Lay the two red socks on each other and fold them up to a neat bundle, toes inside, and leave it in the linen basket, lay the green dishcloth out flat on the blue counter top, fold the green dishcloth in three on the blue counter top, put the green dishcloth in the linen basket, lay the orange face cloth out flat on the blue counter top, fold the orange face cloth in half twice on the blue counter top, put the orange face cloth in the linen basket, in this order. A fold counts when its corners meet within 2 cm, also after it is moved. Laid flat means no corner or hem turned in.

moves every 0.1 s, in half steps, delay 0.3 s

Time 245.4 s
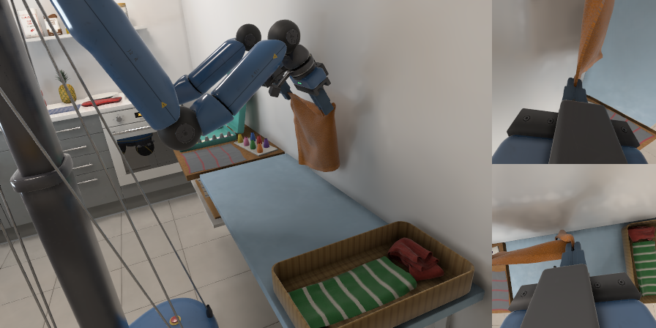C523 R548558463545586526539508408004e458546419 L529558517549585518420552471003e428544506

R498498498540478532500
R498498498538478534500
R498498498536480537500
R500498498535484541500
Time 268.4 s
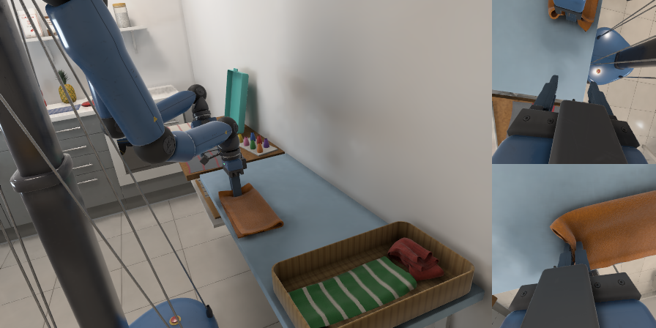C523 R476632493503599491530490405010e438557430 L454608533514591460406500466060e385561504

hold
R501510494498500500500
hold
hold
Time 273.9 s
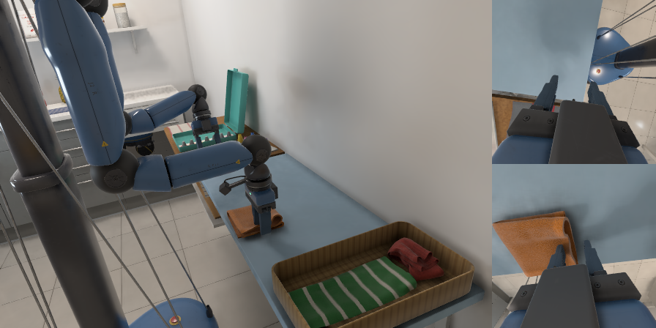C523 R497627433499600502534502406038e423561404 L454608533514591460406500466060e385561504

R496454490500480500511
R481466507500456500500
R470482517500438500523
R467490520500428500500
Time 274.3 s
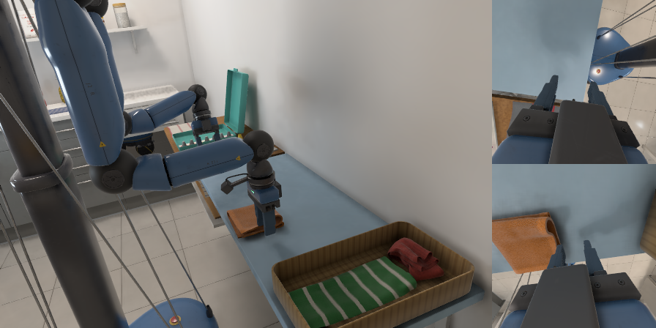C523 R498621428500600500541500409038e422561404 L454608533514591460406500466060e385561504

R465494520500422500534
R465496522500420500500
R463496522500422502540
R463494522500422502540
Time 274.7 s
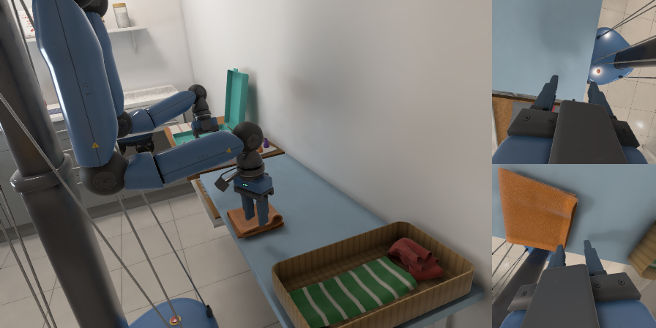C523 R491618432500600500581500442038e417561402 L454608533514591460406500466060e385561504

R468496517502430500534
R476498514502448500500
R485498509500468500500
R494498503500486500500
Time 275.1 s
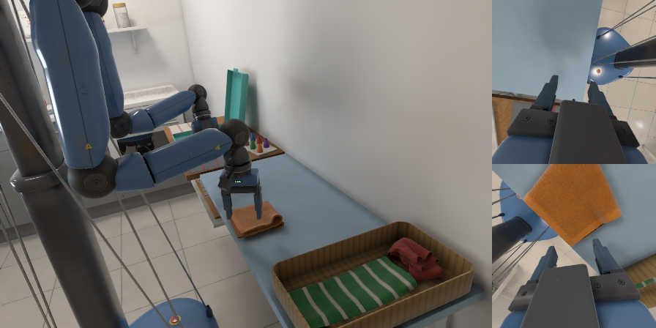C523 R483617436500600500600500496085e413560399 L454608533514591460406500466060e385561504

hold
hold
R495512505501494492500
R489526510503484479503
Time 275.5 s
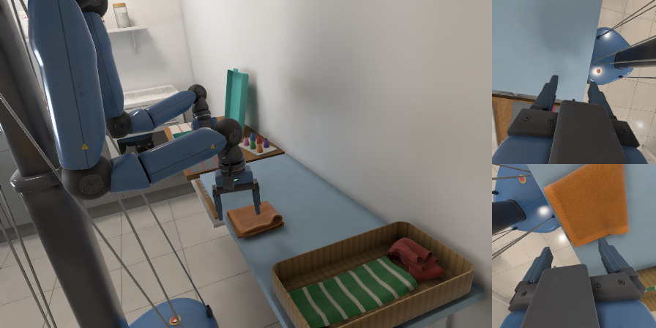C523 R481617437500600500599500511090e412560398 L454608533514591460406500466060e385561504

R484540513507474468500
R480548515509472466500
R484548511508478474500
R493544505506488487500
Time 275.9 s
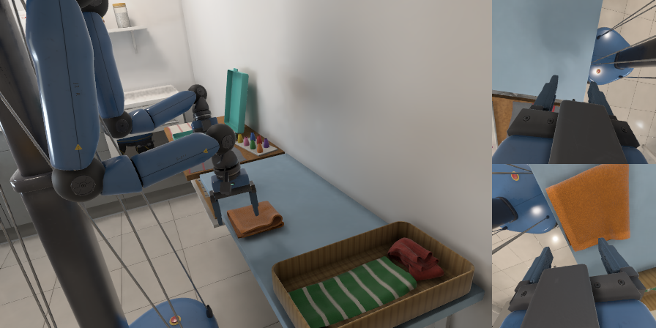C523 R479622439514599503596486522090e406558392 L454608533514591460406500466060e385561504

R498536502503496493500
R496530501503500491500
R489524496506500477500
R480520491512500464500
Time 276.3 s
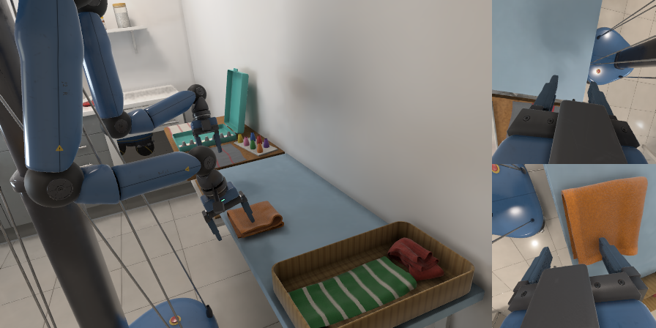C523 R477632441526596509591473532093e402556386 L454608533514591461406500466060e385561504

R476518490512500464500
R478516489511498468500
R483514493511498470500
R487508494512500472500
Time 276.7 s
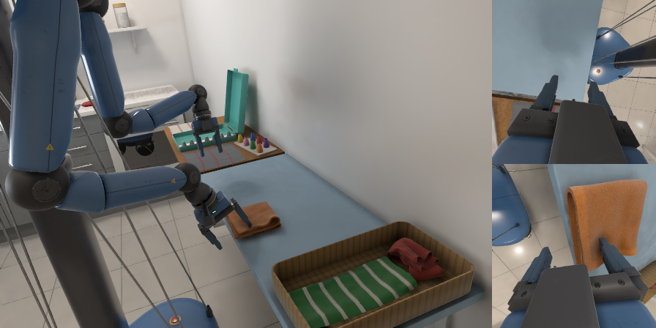C523 R474636440547587516582450529094e399552375 L454608533514591460406500466060e385561504

R491498497510500476500
R507490503507500481492
R528488510505500483500
R533486513504500487477
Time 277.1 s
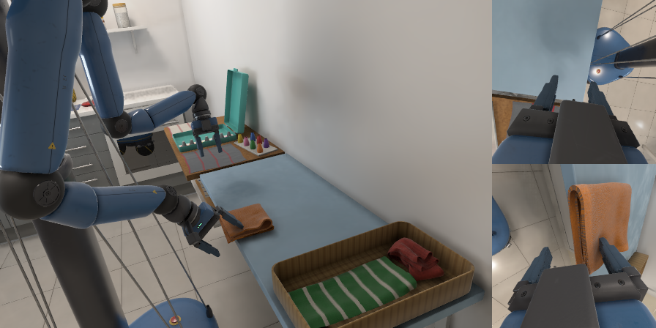C523 R471637439564573523569431524094e408549364 L454608533514591460406500466060e385561504

R524484510503500491500
R511480504501500496476
R502478500
R495482497500500500490
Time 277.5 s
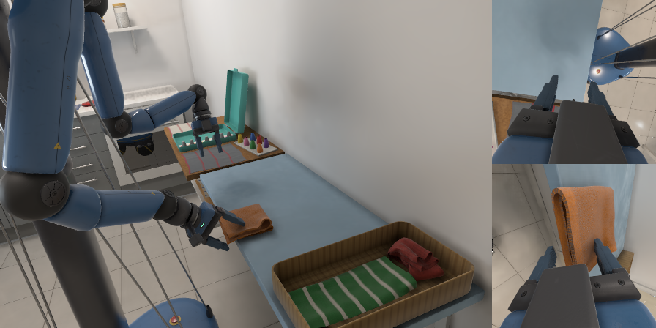C523 R477634441571565526561424522070e406550367 L454608533514591460406500466060e385561504

R493486497500500500482
R496492499500500498478
R496496501
R498498498500500500490
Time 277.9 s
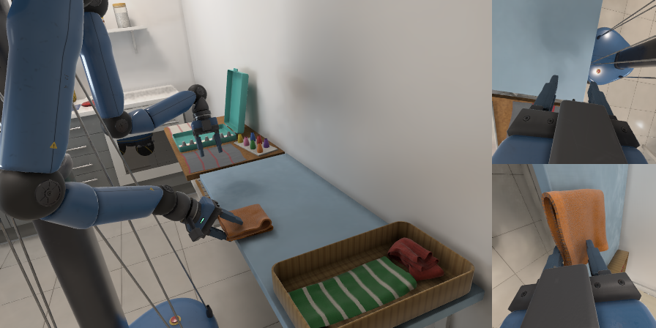C523 R477630441572565526561424522033e406549364 L454608533514591460406500466060e385561504

R498498500500500502490
R500500500500500500492
R500500500500500500492
R500500498500500500495
